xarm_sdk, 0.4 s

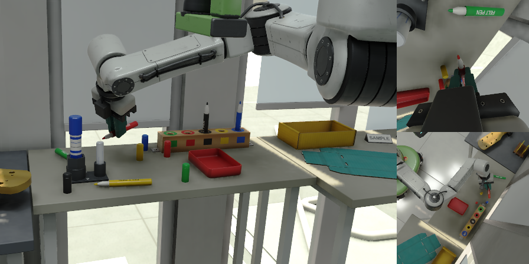R 929 131 79, 44 -25 -86, 83 47 29, 13. Camera -99 500 420, 83 -48 -30, -48 -87 7
arm.set_servo_cartesian([928.6, 131.2, 79.1, 161.5, 24.7, 111.5])
arm.set_gripper_position(119)

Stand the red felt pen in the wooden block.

arm.set_servo_cartesian([929.2, 110.2, 95.2, 151.6, 21.2, 92.1])
arm.set_gripper_position(2)
